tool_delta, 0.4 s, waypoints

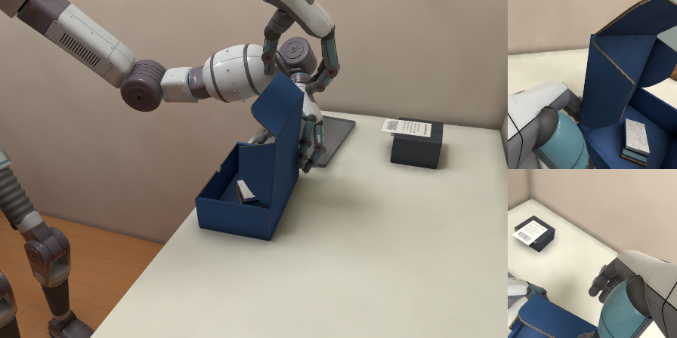R 58 263 740, -23 96 16, 91 27 -30, 63, tips 21 16 153, 30 100 154, 6 100 155. L 45 497 872, -54 74 -40, -66 -8 74, 119, tips 21 13 152, 30 -128 154, 6 -130 155. Base. Camera 1370, -3 53 85, 100 5 0

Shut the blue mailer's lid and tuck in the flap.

R526521536501492501501t500500501i500500500m500500500 L501500501501501499499t500500500i500498500m500500500 B500500500
